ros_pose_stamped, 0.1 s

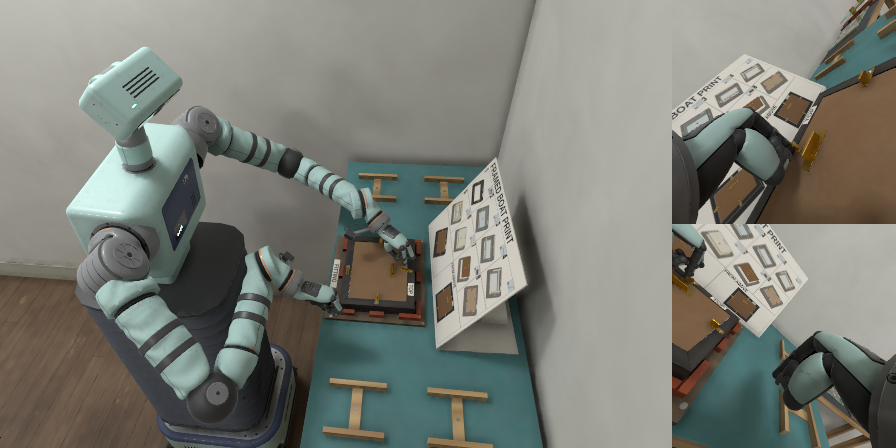R 453 -130 102, 33 -7 -94, 92 -19 34, 0, tips 18 37 68, 15 40 104, 5 37 63. L 614 83 42, 34 -24 -91, -74 53 -42, 0, tips 18 -37 68, 14 -41 105, 5 -37 63. Base. Camera 573 -752 1017, -12 70 -70, 99 12 -4
right_pose: {position: {x: 0.4530, y: -0.1298, z: 0.1018}, orientation: {x: 0.764, y: 0.622, z: 0.110, w: 0.132}}
right_gripper: {position: 0.0000}
right_thumb: {thumb_x: 0.0179, thumb_y: 0.0367, thumb_z: 0.0678}
right_index: {index_x: 0.0145, index_y: 0.0401, index_z: 0.1043}
right_middle: {middle_x: 0.0048, middle_y: 0.0366, middle_z: 0.0629}
left_pose: {position: {x: 0.6141, y: 0.0834, z: 0.0420}, orientation: {x: -0.447, y: 0.869, z: -0.190, w: 0.100}}
left_gripper: {position: 0.0000}
left_thumb: {thumb_x: 0.0179, thumb_y: -0.0370, thumb_z: 0.0677}
left_index: {index_x: 0.0142, index_y: -0.0413, index_z: 0.1050}
left_middle: {middle_x: 0.0049, middle_y: -0.0366, middle_z: 0.0628}
base: {forward: 0.0000, left: 0.0000, turn_left: 0.000}

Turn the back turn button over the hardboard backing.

right_pose: {position: {x: 0.4525, y: -0.1313, z: 0.1019}, orientation: {x: 0.764, y: 0.622, z: 0.111, w: 0.131}}
right_thumb: {thumb_x: 0.0185, thumb_y: 0.0369, thumb_z: 0.0679}
right_index: {index_x: 0.0146, index_y: 0.0393, index_z: 0.1041}
right_middle: {middle_x: 0.0048, middle_y: 0.0366, middle_z: 0.0628}
left_pose: {position: {x: 0.6133, y: 0.0823, z: 0.0437}, orientation: {x: -0.446, y: 0.869, z: -0.191, w: 0.100}}
left_thumb: {thumb_x: 0.0178, thumb_y: -0.0369, thumb_z: 0.0676}
left_index: {index_x: 0.0152, index_y: -0.0366, index_z: 0.1031}
left_middle: {middle_x: 0.0048, middle_y: -0.0366, middle_z: 0.0627}
base: {forward: 0.0000, left: -0.0001, turn_left: 0.000}
